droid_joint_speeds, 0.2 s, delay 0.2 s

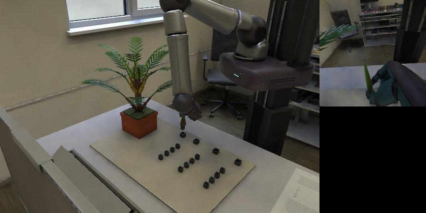R joints -3 70 19 109 -53 66 -111, 310 -46 136, 17 -64 -75, -97 -24 -2, 3, tips 15 33 124, 16 57 125, 7 45 63, -10 42 57, -22 42 51. Torso joints 825. Base. Camera 666 879 673, -22 -86 -45, -97 25 -1

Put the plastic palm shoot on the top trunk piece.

[0.00, -0.42, 0.17, -0.10, 0.49, 0.07, 0.49, 1.00, 0.000, 0.000, 0.000, 0.000, 0.000, 0.000, 0.000, 0.000, 0.000, 0.000, 0.000, 0.000, 0.000, 0.000, 0.000, 0.000, 0.000, 0.000, 0.00]
